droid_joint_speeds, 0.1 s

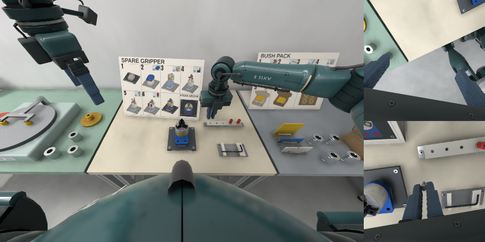R joints 92 33 -97 95 -89 84 -123, 481 -125 965, 1 1 -100, 9 -100 -1, 9. L joints 123 56 -93 113 -64 106 19, 370 239 1174, 0 2 -100, -65 -76 -1, 110. Torso joints 420. Base. Head 0 48. Camera 108 0 1346, 67 0 -74, 0 -100 0

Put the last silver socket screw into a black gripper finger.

[0.12, -0.29, 0.14, 0.14, 0.11, 0.17, -0.95, 1.00, 0.00, 0.00, 0.00, 0.00, 0.00, 0.00, 0.00, 0.00, 0.000, 0.000, 0.000, 0.00, 0.00, 0.00]
